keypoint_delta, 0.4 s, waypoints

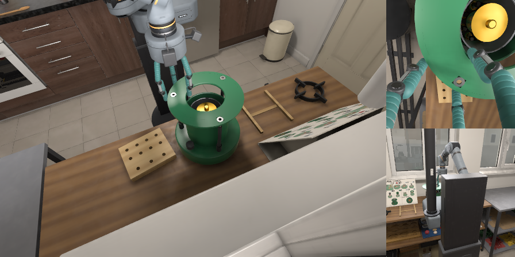R -94 435 466, 0 100 -1, 94 0 -33, 75. Base. Camera 687, -7 82 57, 100 9 0

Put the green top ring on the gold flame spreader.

R498524502512504496501498500 B500500500
